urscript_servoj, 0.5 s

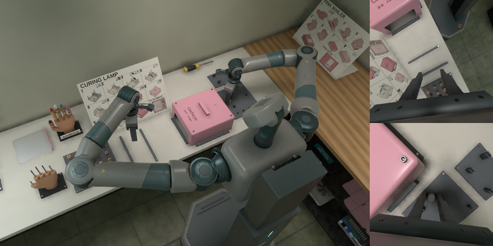R joints 89 46 -99 118 -95 82 37, 528 -223 23, 0 0 -100, 57 -82 0, 38. L joints 102 69 -87 126 -78 99 -52, 456 362 186, 0 0 -100, -93 36 0, 60. Torso joints 629. Base. Camera -354 589 1464, 49 -30 -82, -47 -88 4
servoj([1.5556, 0.8116, -1.7286, 2.0558, -1.6655, 1.4286, 0.6413]) # right
rq_move(180) # right
servoj([1.7850, 1.1966, -1.5116, 2.1991, -1.3576, 1.7335, -0.9148]) # left
rq_move(136) # left
set_torso([0.629])
set_base([0.000, 0.000, 0.0000])

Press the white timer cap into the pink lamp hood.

servoj([1.5537, 0.8141, -1.7268, 2.0543, -1.6616, 1.4247, 0.6370]) # right
rq_move(255) # right
set_base([0.000, 0.000, -0.0001])
